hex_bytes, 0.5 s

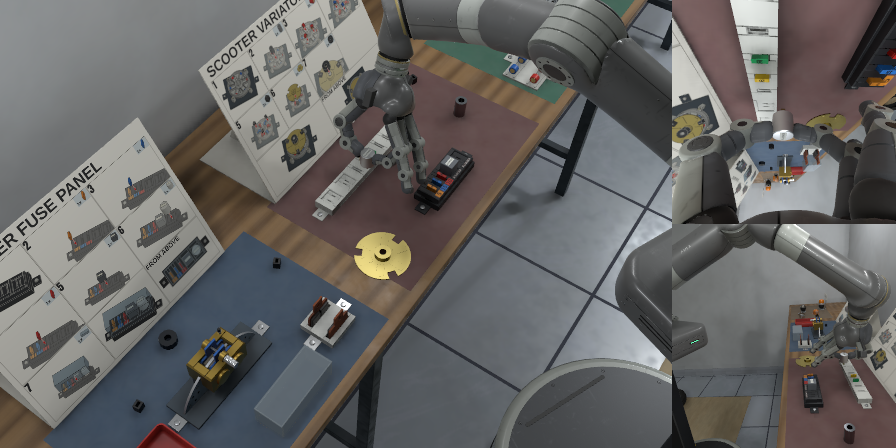R 64 1176 1018, -21 89 -41, 82 -6 -57, 21, tips 0 -24 157, 30 104 172, 0 20 159, -30 105 171. Camera 1253, 0 81 59, 100 0 0

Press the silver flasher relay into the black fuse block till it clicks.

B95BDF5E48357F17F9F608008008008007BA8188008008008007A6820
